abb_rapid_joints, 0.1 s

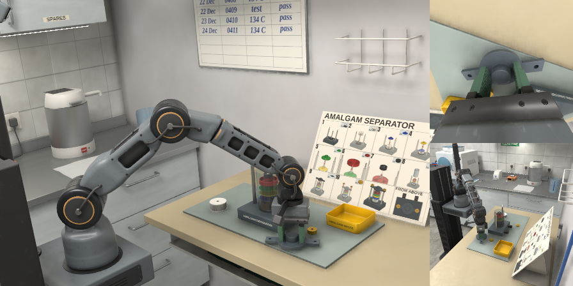R joints 39 46 80 0 54 -70, 483 -340 35, 0 0 -100, -52 86 0, 43. Torso joints 536. Base. Camera -456 -1121 690, 63 72 -29, 73 -68 -9
MoveAbsJ [38.7,45.9,80.4,-0.2,53.7,-69.5], vmax, fine, tool0;
g_MoveTo 43.5;
Set_torso [536.2];
Set_base [0.0,0.0,0.0];

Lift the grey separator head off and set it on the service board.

MoveAbsJ [38.6,43.1,80.5,-0.2,56.3,-66.9], vmax, fine, tool0;
